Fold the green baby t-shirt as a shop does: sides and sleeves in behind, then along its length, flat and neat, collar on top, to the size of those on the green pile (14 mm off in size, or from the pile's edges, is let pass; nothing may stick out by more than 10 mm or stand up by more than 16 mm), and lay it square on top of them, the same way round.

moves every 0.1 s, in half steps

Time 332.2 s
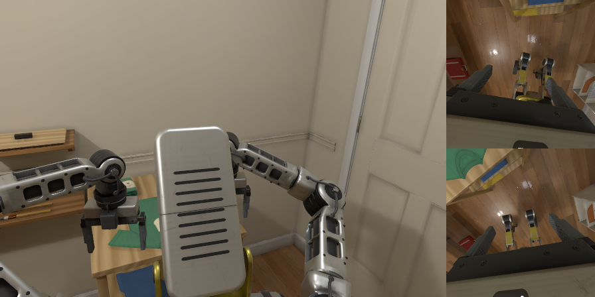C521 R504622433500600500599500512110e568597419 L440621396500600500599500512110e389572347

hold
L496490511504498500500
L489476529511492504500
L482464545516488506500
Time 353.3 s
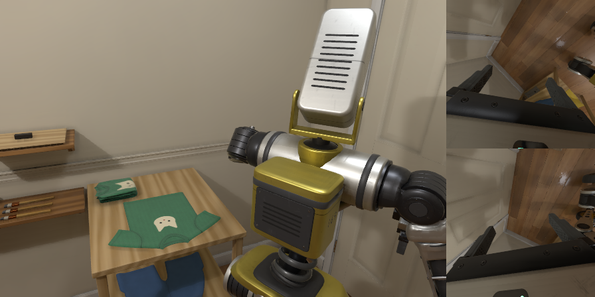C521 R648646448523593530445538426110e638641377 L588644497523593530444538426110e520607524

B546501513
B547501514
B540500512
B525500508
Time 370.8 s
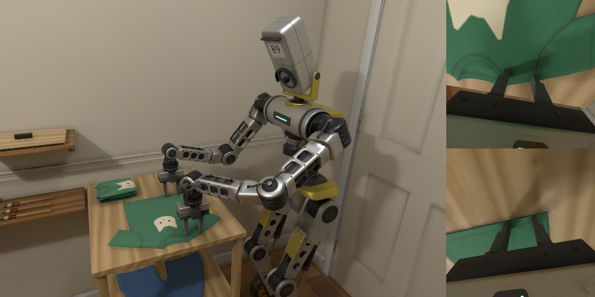C521 R445674551500600500591500541044e507635584 L476674483500600500591500541044e541611451

R500504500
hold
hold
hold
R500504500 L500502500
L500504500
R500506500
L500504500
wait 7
L500506500
hold
R500508500
hold
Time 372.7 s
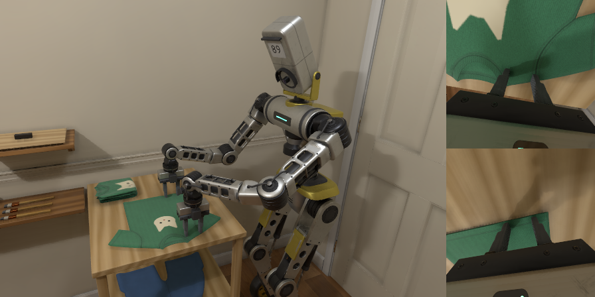C521 R445674551500600500591500541044e507635584 L476674483499600500591501541044e541611452

R500508500500500500494 L500506500500500500494
hold
hold
L500508500
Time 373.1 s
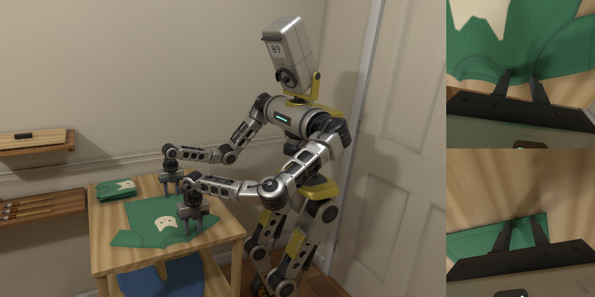C521 R445674551499600500591500541038e507635584 L476674483499600500591501541038e541611451

R500508500499500498494 L500508500499500498494
hold
L502506499
hold
R501508502500500500494 L500506500500500500495
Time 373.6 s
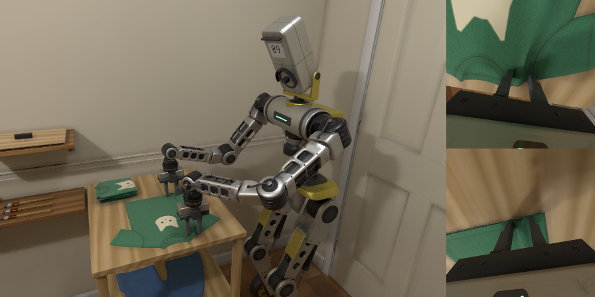C521 R445674551500600500591500541032e507635584 L476674483500600499591501541032e541611452

hold
hold
L502508499
R501508502502500499495 L502508499500500500494
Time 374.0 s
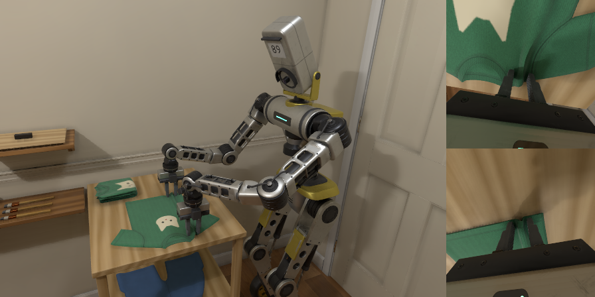C521 R445674551499600500591501541022e507635584 L476674483499600499591501541022e541611452

hold
hold
R500510500
R500508500499500498494 L500508500499500498494
hold
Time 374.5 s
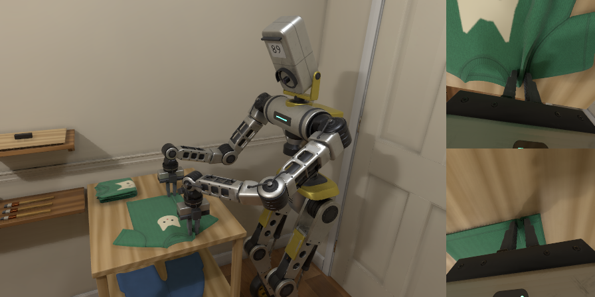C521 R444674551499600500591500541016e507635584 L476674483499600500591501541016e541611452

hold
R503508501 L500506500
R503510501500500500494 L500506500502500499495
hold
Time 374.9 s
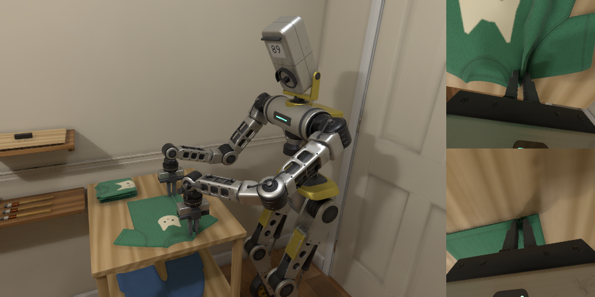C521 R445674551499600500591501541011e507635584 L476674483499600500591501541011e541611452

hold
R501508502
R501508502501500497497 L502506499499500498496
R501510502501500497497
hold
